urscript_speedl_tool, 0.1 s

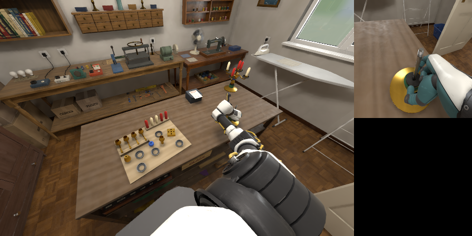R 419 647 642, 9 87 49, 97 3 -22, 21, tips 17 21 107, 17 71 107, 7 44 66, -10 42 59, -21 40 53. Base. Head -37 46. Camera 696, 0 72 69, 100 0 0

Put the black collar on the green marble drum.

speedl(in_tool([0.000, 0.000, 0.000, 0.00, 0.00, 0.00]), a=5)
rq_move(205)
set_thumb([0.005, -0.013, 0.007])
set_index([-0.003, 0.020, 0.010])
set_middle([0.000, 0.000, 0.000])
set_ring([0.000, 0.000, 0.000])
set_little([0.000, 0.000, 0.000])
set_base([0.000, 0.000, 0.00])
set_head([0.00, 0.00])
